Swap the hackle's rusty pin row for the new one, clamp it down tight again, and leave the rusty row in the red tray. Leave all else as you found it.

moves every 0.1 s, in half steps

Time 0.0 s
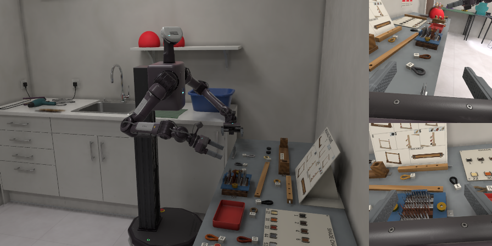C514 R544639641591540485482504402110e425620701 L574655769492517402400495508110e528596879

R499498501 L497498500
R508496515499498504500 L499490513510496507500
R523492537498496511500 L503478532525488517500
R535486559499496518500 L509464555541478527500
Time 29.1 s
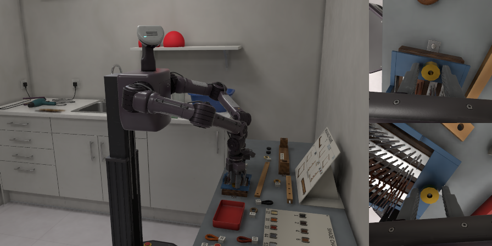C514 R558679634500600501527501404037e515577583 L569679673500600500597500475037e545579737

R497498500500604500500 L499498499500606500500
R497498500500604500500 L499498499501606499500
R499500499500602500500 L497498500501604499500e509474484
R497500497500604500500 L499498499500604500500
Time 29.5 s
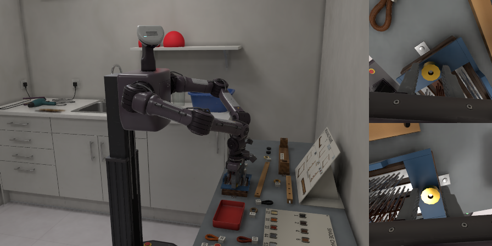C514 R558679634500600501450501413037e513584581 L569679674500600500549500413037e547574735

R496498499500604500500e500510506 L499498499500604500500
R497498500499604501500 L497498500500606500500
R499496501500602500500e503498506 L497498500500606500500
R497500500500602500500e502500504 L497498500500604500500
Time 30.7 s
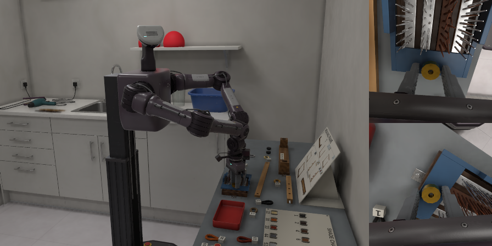C514 R558679634500600500477500597037e513585581 L569679674500600500406500534037e549563729

R497498500500604500500 L499498499500606500500
R499498499500596500500 L499498499500598500500
R496500496501560501500 L497498500501560499500
R497500497500520500500 L497498500501520499500
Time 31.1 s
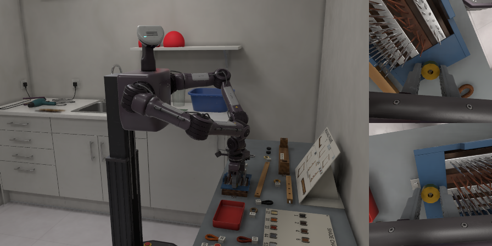C514 R558679634500600501533499595028e511588581 L569679673500600500439500579029e550560726

hold
R499498499500492500500 L497498500500492500500
R499498499500456500500e507482504 L497498500500454500500
R499498499500416500500 L497498500500414500500
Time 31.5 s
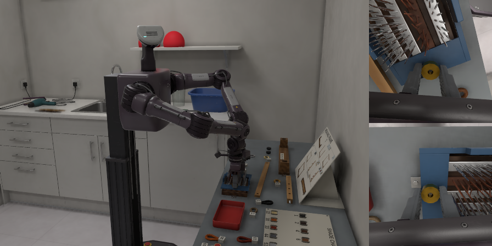C514 R558679634500600500519500598028e512587581 L569679673500600500428500570028e550561727

R497498497500400500500 L499498499500398500500
R497498497501396499500 L499498499500396500500
R497498497501396499500 L499498499499396499500
R497498497500396500500e512468511 L499498499499394499500
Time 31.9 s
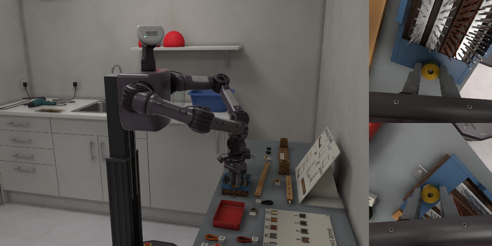C514 R558679634500600501436499577028e514582582 L569679673500600500401500488028e549567731

R497498497500396500500 L499498499500394500500
R497498497500396500500 L499498499500394500500
R497498497500394500500 L499498499499394499500e496518507
R498498496500396500500 L499498499499396499500
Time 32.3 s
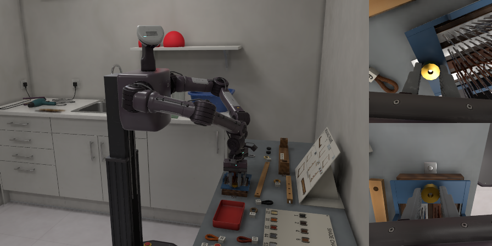C514 R558679634499600501400499508028e516575584 L569679673500600500440500420028e547572734

R498498496499396499500e508466515 L500498500500396500500
R500498497500396497500 L500498500500394500500
R500498497500396500500 L500498500500394500500
R500498497500396497500 L500498500500394500500
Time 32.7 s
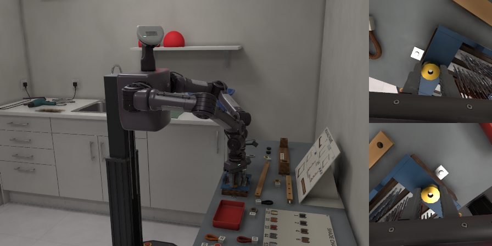C514 R558679634499600500425500434028e518568587 L569679673500600500516500401028e546577736

R500498497500396497500e508464524 L500498500500394500500
R500498497501396499500e508474518 L500498500500394500500
R500498497501396499500e503488508 L500498500501394499500
R500498497501396499500e503498503 L500498500501396499500
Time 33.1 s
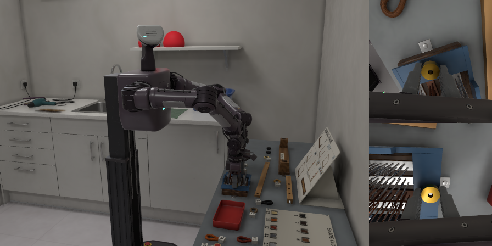C514 R558679634499600500495500400028e518563590 L569679673500600500583500444028e544582737

R500498497501398499500e501504499 L499498501500396500500
R501498499501398499500e501508499 L499498501500394500500
R501498499501396499500e499504499 L499498501501394499500e498510496
R501498499501396499500e501500501 L499498501500396500500e503498494
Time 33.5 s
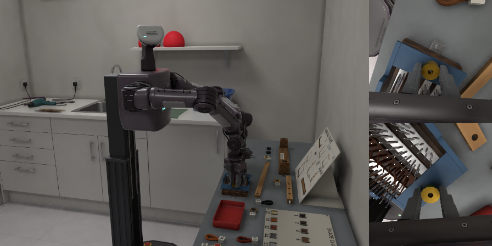C514 R558679634500600500567500426028e518563590 L569679673500600500598500521028e543585738

R501498499501396499500e501500501 L499498501500394500500
R500498500501396499500e500502500 L499498501500394500500e503498494
R500498500501396499500e501504499 L499498501500396500500
R500498500500396500510e500502500 L497498500500396500510e500502497
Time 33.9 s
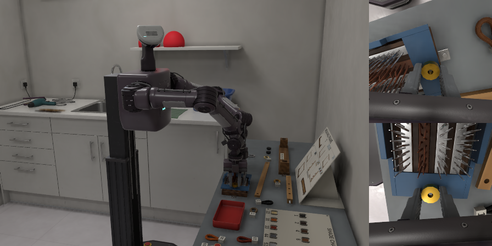C514 R558679634500600500600500497028e518563590 L569679673500600500553500585028e543585738

R500498500500396500509e501506501 L497498500500394500509
R500498500501404499500 L497498500500402500500e498510496
R499498499501442499500 L497498500500440500500
R497498500500480500500e503502503 L499498499500480500500
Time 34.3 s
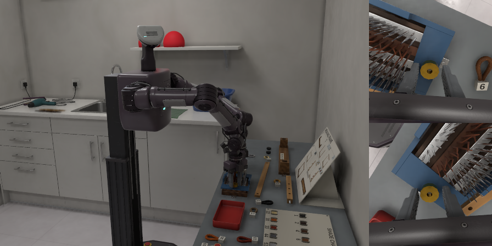C514 R558679634500600500586500550037e519561591 L569679674500600500498500600037e542587738

hold
L497498497500500500500
R496498499500500500500
hold
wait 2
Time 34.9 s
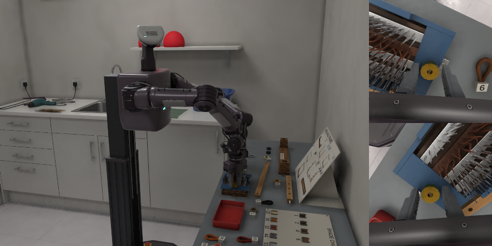C514 R558679634500600500586500551037e519561591 L569679674500600500498500600037e542587738

R499500499500544500500 L497498497500544500500
R499500499500588500500 L497498497500590500500
R497498497500602500500 L499498499500604500500
R499498499500602500500 L499498499500604500500
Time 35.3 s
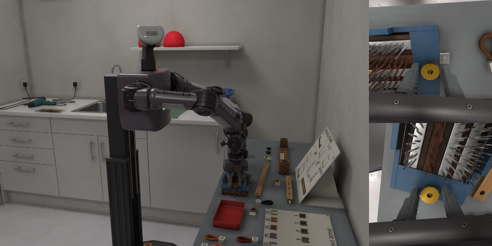C514 R558679634500600500600500500037e518566587 L569679673500600500549500587037e543585738

R497500497500602500500 L497498500501604499500e510478493
R496500499500602500500 L497496500501604499500
R499498499500602500500 L497496500500604500500
R499498499500602500500 L499498499500604500500
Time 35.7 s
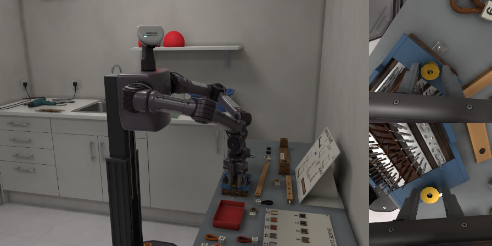C514 R558679634500600500571501429037e516574584 L569678673500600500597500526037e545580737

R496498499500602500500 L497500500500604500500e509478487
R496498499500602500500 L499498499500604500500
R499500499500602500500 L497498500500604500500
R499500499500602500500 L496498499500604500500
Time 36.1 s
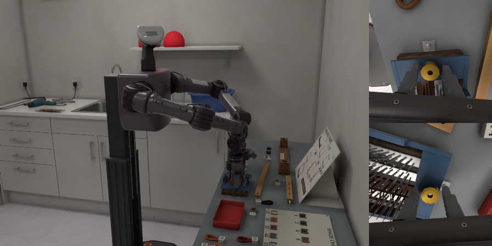C514 R558679634500600501510501400037e514580582 L569679673500600500591500457037e546576736

R497498500500602500500 L499498499500604500500e508476486
R497498500499602501500 L499498499501604499500
R499498499499602501500e499510507 L499498499501604499500
R497500500500602500500e502502504 L497498500500604500500
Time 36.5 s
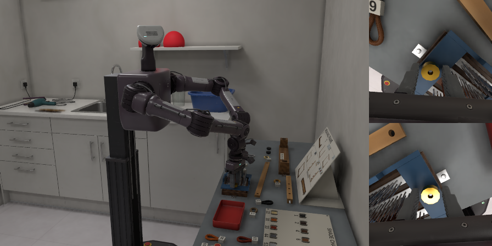C514 R558679634499600501429500429037e513585581 L569679673500600501523500403037e548571733

R497498500499604499500e502500504 L497498500500604500500
R496498499500602500500e502502504 L497498500500604500500
R497498500500602500500e502498504 L499498499500604500500
R499498499500602500500e502500504 L497498497500604500500
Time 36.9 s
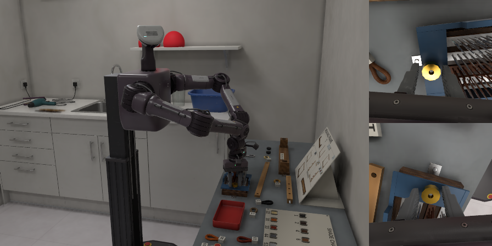C514 R558679634500600500400500500037e513585581 L569679674500600500446500416037e549565730

R499498499500602500500e503500506 L499498499500604500500e502484486
R496498499500604500500e502504504 L497498500500604500500e502492491
R497498500500602500500e502502504 L496498502500604500500e500502497
R497498500500602500463e502504507 L499496499500604500463e501502496
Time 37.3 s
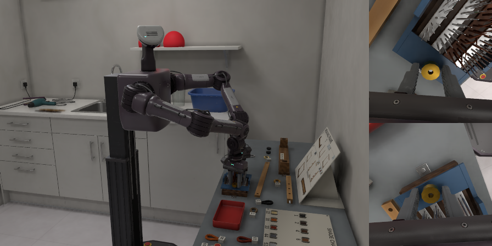C514 R558679634500600500429500571037e513585581 L569679673500600500402500480037e549563729

R499498499500604500500e503502508 L499498499500604500500e501504496
R499500499500596500500e502498504 L499498499500596500500e501502496
R499498499500558500500 L497500500500560500500
R497498500500520500500 L497498500500522500500
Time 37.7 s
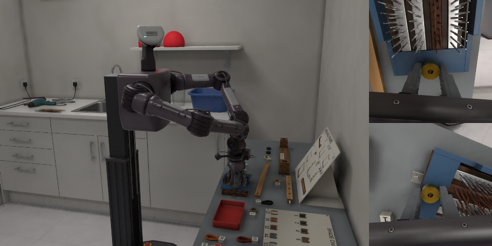C514 R558679634500600500486500599029e513585582 L569679674500600500410500544029e549562729

L499498499
R497498497500492500500 L499498499500492500500e503512500
R497498497500456500500 L499498499500454500500e498524509
R497498497500418500500 L499498499500416500500
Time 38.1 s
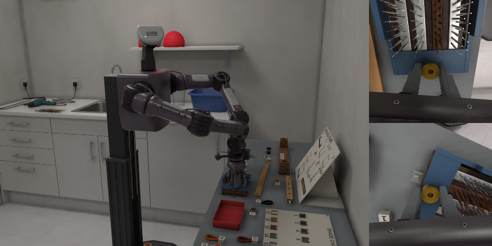C514 R558679634500600500474500597028e513584582 L569679674500600500405500531028e549565730

R497498497500400500500 L499498499500398500500
R497496497500396500500 L499498499501396499500
R497496497500396500500 L499498499501396499500
R497496497500396500500 L499498499499396499500
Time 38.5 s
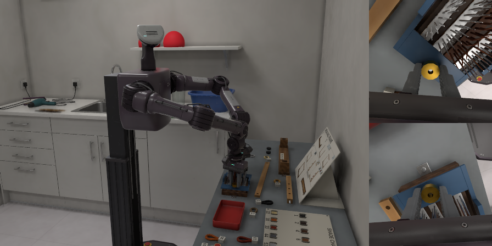C514 R558679634500600500414500550028e515579583 L569678674500600500411500455028e548571733

R498496496500398500500 L499498499499396499500
R498496496501398499500 L499498499500396500500
R498496496501398499500 L500498500500396500500
R498496496500398500500 L500498500500396500500e497514503
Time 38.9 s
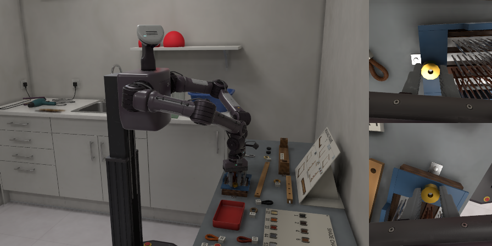C514 R558679634500600501403500474028e516574584 L569678673500600500470500405028e546576736

R500496497499398499500e511464521 L500498500500396500500
R500496497499396499500 L500498500500396500500e499512499
R500496497499396499500 L500498500501394499500
R500496497500398497500 L500498500501394499500
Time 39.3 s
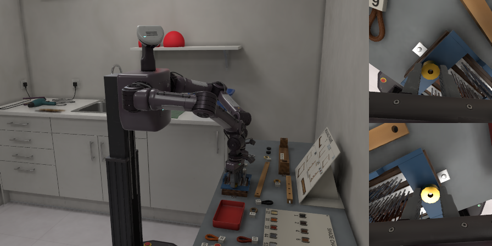C514 R558679634499600500450500413028e518566588 L569678673500600500548500412028e545579736

R500496497501398499500 L500498500500396500500
R500496497501398499500e502486510 L500498500500396500500
R501496499501398499500e502498504 L499498501500396500500
R501496499501398499500e500496506 L499496501501396499500
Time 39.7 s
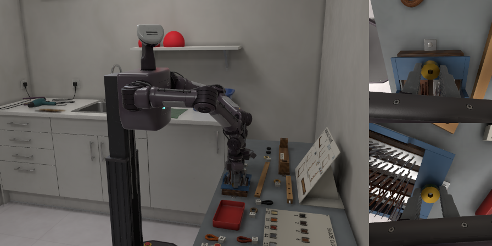C514 R558679634499600500526500403028e518563590 L569678673500600500596500473028e544583738

R501494499501396499500e500500500 L499496501500396500500e501508496
R501494499501396499500e498506496 L499496501500396500500e504496496
R501492499501398499500e501504496 L499494501500396500500
R500492500501398499500e500498500 L499494501500394500500e501500496
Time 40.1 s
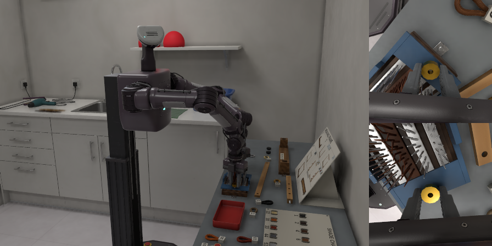C514 R558679634499600500587500450028e518563590 L569678673500600500587500550028e543585738

R500492500501398499500e500496503 L497494500500396500500e505490491
R500490500501398499500e501498499 L497494500501396499500
R500490500501398499500e501498499 L497496500500396500500
R497494500500404500500e502498504 L497498500500404500500
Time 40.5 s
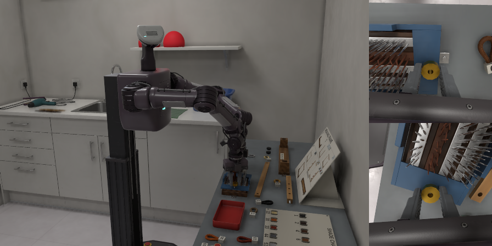C514 R558677634500600500597500526028e518562589 L569677673501600500524500597028e543585738

R497498500500440500500 L497498500500440500500
hold
hold
R499498499500500500500
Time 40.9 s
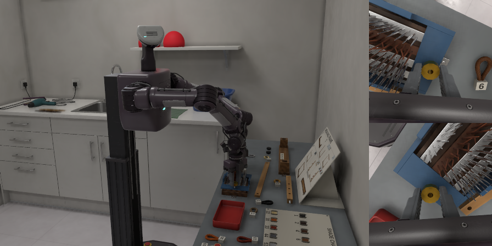C514 R558677634500600500586500551028e518561590 L569677674500600500498500600028e542587739

hold
hold
R497486500 L499486499500502500500e507486493
R497476500500502500500 L499476499500510500500e511474494
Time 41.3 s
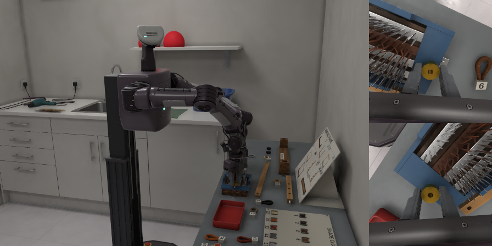C514 R558676634500600500586500551028e518560590 L569676673500600500498500600028e543585739

R499476499500508500500 L496476499500540500500e511470494
R497482497500514500500 L496480499500570500500e512464492
R498486493500516500500 L501484501500582500500e512460492
R498490487500516500500 L506490508501584501500e510468493
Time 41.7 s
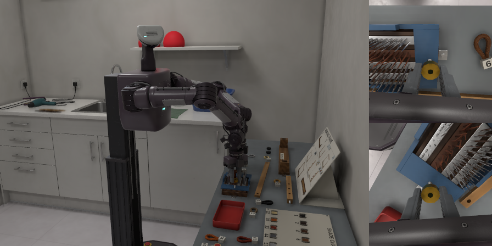C514 R558672633500600500590500543028e518559588 L569672674500600500542500591028e545577738

R503494479501516499500 L513494515500584500500e506478497
R504498469500516500500 L521496519500584500500e503482500
R506500464500516500500 L524498524501584499500e501484501
R507502460500516500500 L525500526501586499500e501482501
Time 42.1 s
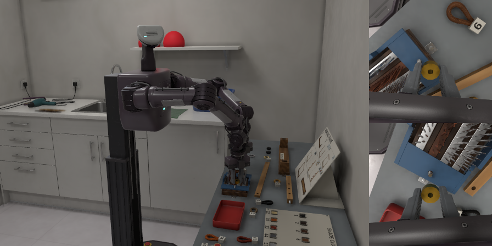C514 R560672628500600500595500531028e517559584 L574672678500600500588500547028e546572739

R507502460500516500500 L524502524500586500500e500486503
R507502463500516500500 L524502524500584500500e501496499
R506508464499516499500 L524506524501586499500e503494494
R504516469499516499500 L521516522500584500500e505490488
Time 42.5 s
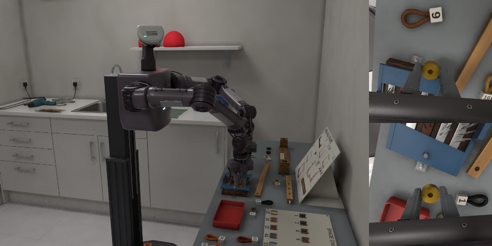C514 R562673619500600500598500519028e515560580 L580673684500600500599500483028e546570740

R502532477501514499500 L515532514499574499500e506502484
R499548486500510500500 L506546508499562499500
R500552492500508500500 L500550503501548499500
R499548499500506500500 L499548501501536499500
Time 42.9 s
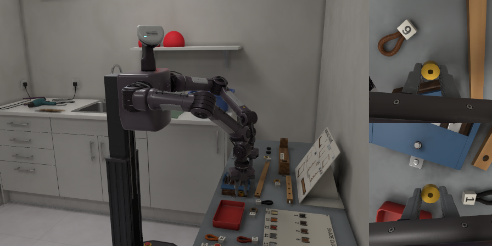C514 R563683616499600500599501510028e516567580 L582683686500600500579500439028e546572737

R497536500501504499500 L499536499500524500500
R497522500 L496522499500516500500
R497510500499502499500 L496508499
R496502499
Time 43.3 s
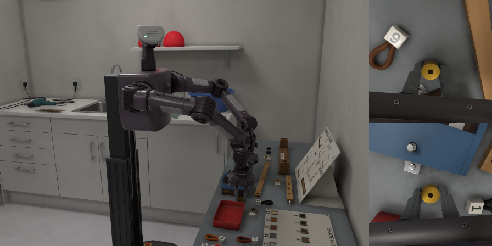C514 R563689616500600500600500508028e516571582 L582689686500600500570500429028e547574735

L497500500500500500500
hold
R499500499501500501516 L497500500500500500516
hold
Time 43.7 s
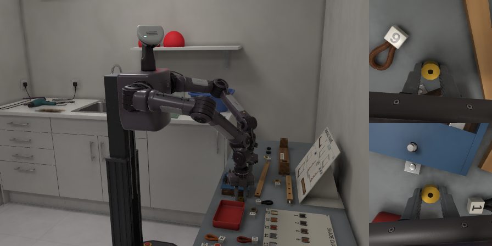C514 R563689616500600500600500508028e516571582 L582689686500600500570500429028e547574735

hold
hold
L499498499
hold
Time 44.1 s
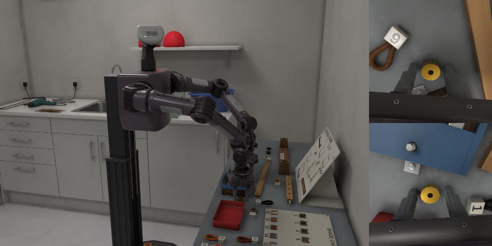C514 R563689616499600500600501508044e516571582 L582689686500600500570500429044e547574735

R497492500 L499492499
R497468500 L497468500
R499444499 L497442500500502500500
R497430497 L496428502497516500500
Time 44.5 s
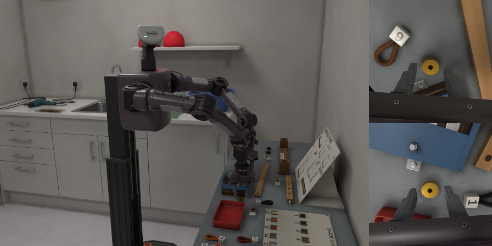C514 R563683616500600500600500508044e516567580 L582683686500600500570500428044e547571737

R494424500500502500500 L493428507496534502470
R493424507500510497500 L491442513493558499500
R491430519498524496532 L488460519490580499500e489462530
R482446538500550492500 L487474520489590498500e488464527
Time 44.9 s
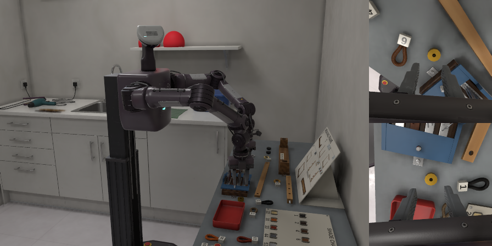C514 R562667618502600500600498499044e514557575 L581670689499600494534495406029e544562745

R473466556501574487500 L488480522487592496500
R470484565501584484500 L487484520486592495500e483490530
R470496568505588483500 L487486520486592492500e480502533
R469498569509590481500 L488486522485590489500e479504535
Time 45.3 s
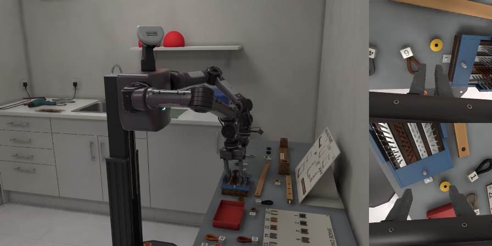C514 R556662632512599497580488442067e514561576 L578667694496599485464485408014e539559753

R469498569509590481500 L487484520484590488500e479502532
R468498568512588481500 L487484520484592485500e477506534
R469498566516588479500e514526550 L487484520484590482500e476508532
R472500566519588477500e517500564 L487486520482588481500
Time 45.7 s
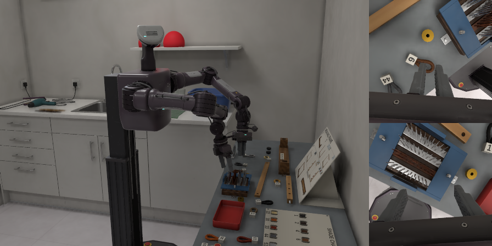C514 R550662647524597494523488404076e517567585 L576664699494597476413483454014e533560762

R472506564519582479500e516492574 L488484519482590478500e477502525
R482526546515562484500e510514560 L487484520481590477500
R495546526511540488500 L487486520482582478500
R506556508507520495500 L493490510489550485500
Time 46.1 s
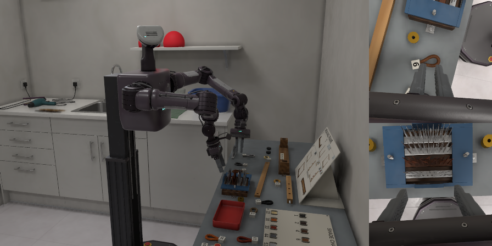C514 R546668658533594491476499403076e519570598 L574661704491594467402498519014e527559768

R511558497e495544506
R508548494e494536503
R504534496e496524504
R501516499
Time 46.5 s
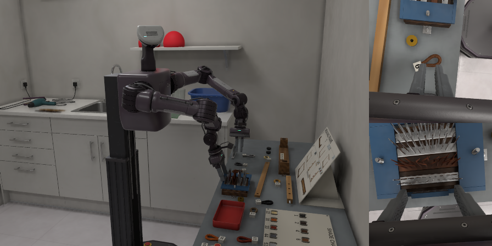C514 R549679658532594491473500404076e518577599 L574660704491594467404500527014e527559768

R497504500
hold
hold
R500498497
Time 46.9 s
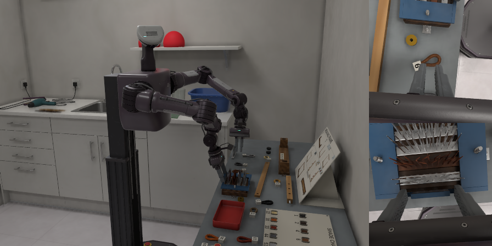C514 R549679658532594491473500404076e518578600 L574660704491594467404500526014e527559768

R499500499500498497460
R499500499500498497460
R497498500500500500460
R499498499500500500460
